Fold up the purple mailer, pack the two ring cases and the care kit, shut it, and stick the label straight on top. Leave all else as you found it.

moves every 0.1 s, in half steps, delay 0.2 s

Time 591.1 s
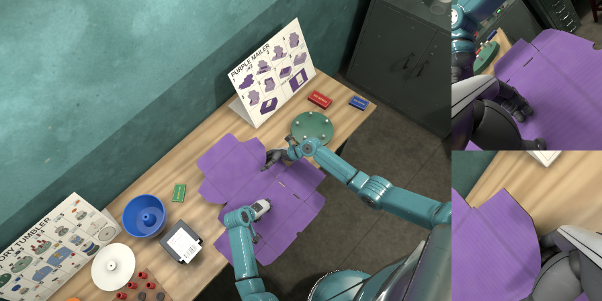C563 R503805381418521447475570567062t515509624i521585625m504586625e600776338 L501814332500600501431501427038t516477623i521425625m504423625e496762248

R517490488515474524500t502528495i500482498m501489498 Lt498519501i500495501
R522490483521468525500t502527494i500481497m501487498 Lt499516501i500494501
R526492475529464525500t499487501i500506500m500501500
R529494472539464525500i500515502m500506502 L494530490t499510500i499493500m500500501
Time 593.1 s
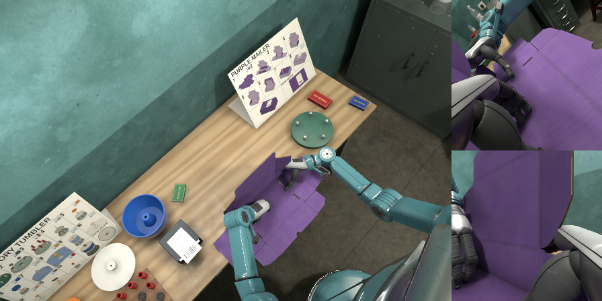C563 R518809364440555443420454539077t517502624i521595625m504593626e611788331 L500813332500600501432500427052t515488625i521418626m504424625e496762247

Lt500490499
R497514495t496498500i500497500 Lt500490499i500507500
R497516495 Li500508500
R495518495t495497500 Lt501490500i500509500
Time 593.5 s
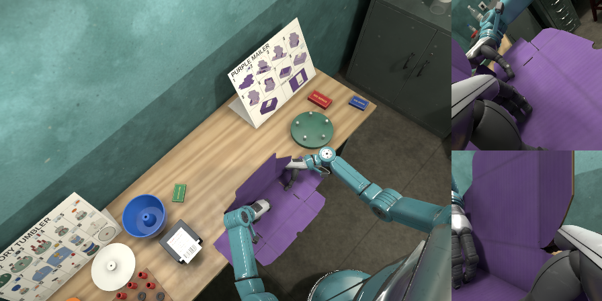C563 R518809364440555443420454539075t517502625i522593626m504593626e611788331 L500813332500600501432501427051t515487624i521419626m504422625e496762247

R495518495t494496499 Lt501490500i500510500
Li500510499
Rt492495499i499499500 Li500511499
Rt492494499 Li500511499m500501500
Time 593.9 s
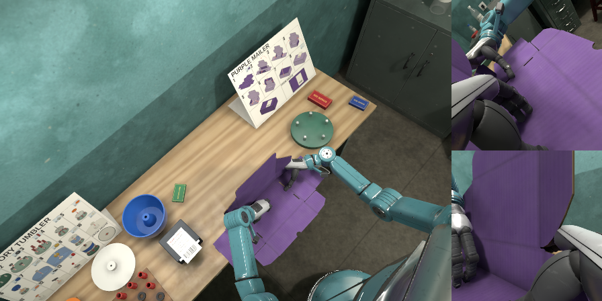C563 R518809364440556442420454539074t518503625i521592626m504593626e611788331 L500813332500600501432500427048t515484624i521421626m504422625e496762247

Rt491494499 Li500509499
Rt491494498
Rt490493498i501500500 L497526493t502491499
R495520495t489493498 L497508495t502491499
Rt489493498 L501488494498496498500t502492499i499502500m500500501
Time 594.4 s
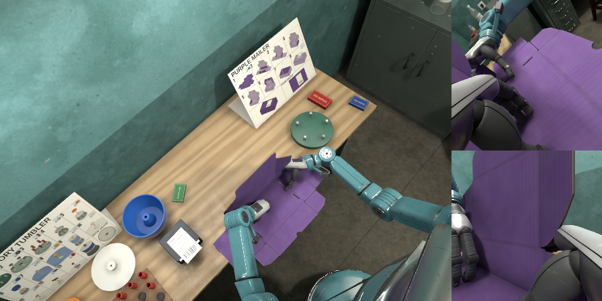C563 R518809364440556442420454539074t518503625i521592625m504593626e611788331 L500813332499600500432500427044t514484624i521427625m504423625e496762247

Rt488493498i500501500 L514466493505480487500t501497500i499499500
Rt486493498 L529452490511464478500t500506501i500494501m500499500
L540456487513452470500t499508501i500493501
Rt485493498 L552464487516446467500t499506500m500501499
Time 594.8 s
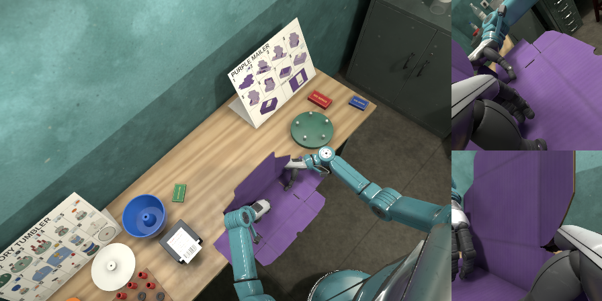C563 R518809364441556442420455539076t519502624i521593625m504593626e611788331 L502809331505600502439505421036t516476624i521429625m504422626e493764241

L568480483525446471500t499504500i500496500m500499500
R499518494504500501500t484493497 L585494478534448477500t500503500
Rt483493497i500499500 L596504475537450480500
R499520494t483493497 L599508478537452482500i500499500m500499500
